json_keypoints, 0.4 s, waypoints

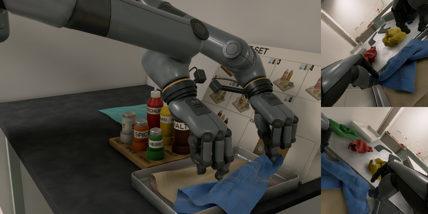R 647 -14 92, 3 -3 -100, 82 -57 4, 9, tips 17 29 123, 25 64 125, 6 44 75, -13 40 66. L 758 149 69, 13 -8 -99, -67 73 -15, 0, tips 13 -41 124, 24 -50 125, 6 -45 64, -14 -43 56. Base. Camera 749 -626 390, -29 91 -28, 95 31 1
{"right": {"points": [643.3, -10.3, 211.6, 635.4, -5.4, 91.1, 659.2, -21.9, 92.4], "thumb": [16.8, 28.6, 123.3], "index": [25.1, 64.4, 124.8], "middle": [5.6, 43.7, 74.9], "ring": [-13.1, 39.9, 66.5]}, "left": {"points": [742.5, 159.0, 187.7, 751.3, 156.1, 67.6, 764.7, 141.5, 70.7], "thumb": [12.6, -41.2, 123.6], "index": [23.7, -49.8, 124.7], "middle": [5.6, -44.9, 63.6], "ring": [-13.6, -42.8, 56.0]}, "base": [0.0, 0.0, 0.000]}

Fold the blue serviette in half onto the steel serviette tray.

{"right": {"points": [669.1, -17.9, 203.0, 662.4, -13.8, 82.3, 686.4, -30.4, 84.0], "thumb": [16.9, 28.3, 123.3], "index": [24.7, 63.8, 124.8], "middle": [5.6, 44.0, 74.3], "ring": [-13.2, 40.3, 66.3]}, "left": {"points": [742.4, 162.3, 189.0, 751.1, 159.4, 68.9, 764.5, 144.3, 72.0], "thumb": [18.9, -58.9, 117.3], "index": [22.8, -33.4, 117.1], "middle": [5.6, -44.9, 63.5], "ring": [-13.3, -42.1, 56.7]}}
